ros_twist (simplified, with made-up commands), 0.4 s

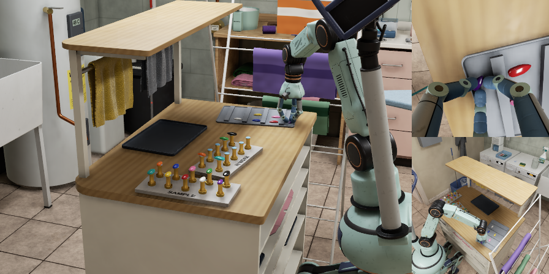R 284 -359 870, 0 0 -100, 81 -59 0, 11, tips 0 -13 146, 12 6 146, -12 7 146. Base. Camera -60 1735 1600, 29 -89 -36, -95 -31 0

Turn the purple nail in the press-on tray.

twist: {linear: {x: -0.001, y: 0.000, z: 0.022}, angular: {x: 0.00, y: 0.00, z: -0.05}}
gripper: {position: 0.011}
thumb: {thumb_x: 0.000, thumb_y: 0.001, thumb_z: 0.002}
index: {index_x: 0.000, index_y: 0.000, index_z: 0.000}
middle: {middle_x: 0.000, middle_y: 0.000, middle_z: 0.000}
cmd_vel: {linear: {x: 0.000, y: 0.000}, angular: {z: 0.000}}
